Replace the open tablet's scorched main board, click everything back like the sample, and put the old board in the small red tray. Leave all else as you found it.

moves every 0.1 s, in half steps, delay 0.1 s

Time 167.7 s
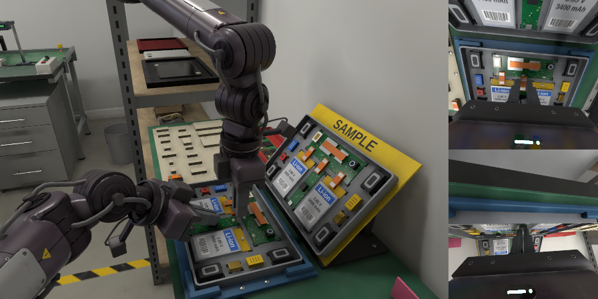C528 R493597361567559545445499583003e443556251 L505596364500600500528500404013e454495407

hold
hold
L500508500
L500518500
L498518500
L498514500
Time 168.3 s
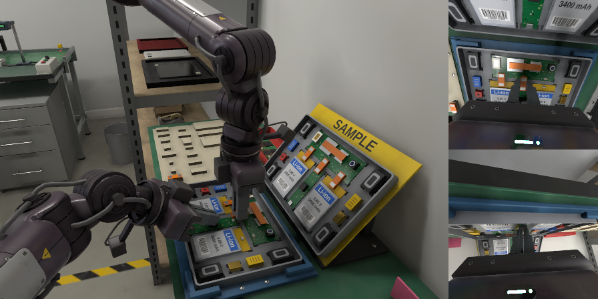C528 R493597361567559545445499583003e443556251 L505599364500600500528500404013e454497407

L500510500
L500508500
L500512502
L500516500
L500524502
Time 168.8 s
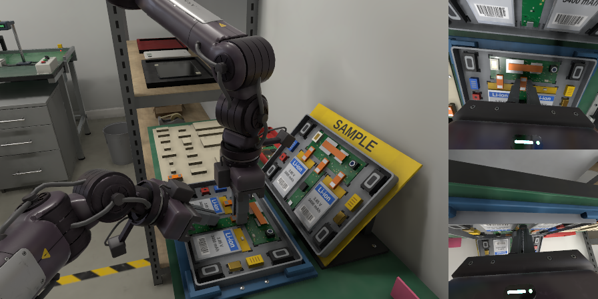C528 R493597361567559545445499583003e443556251 L505600364500600500528500404013e454498406

L498530501
L500534502
L498538501
hold
L498536501
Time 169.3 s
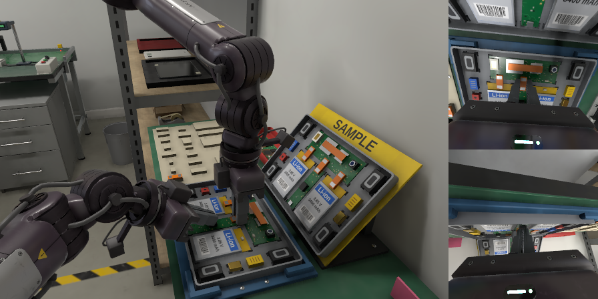C528 R492597361567559545445499583003e443556251 L505601364501600500528500404013e455498405

L498526501
L498514501
L498504501
L498498501
L500496502
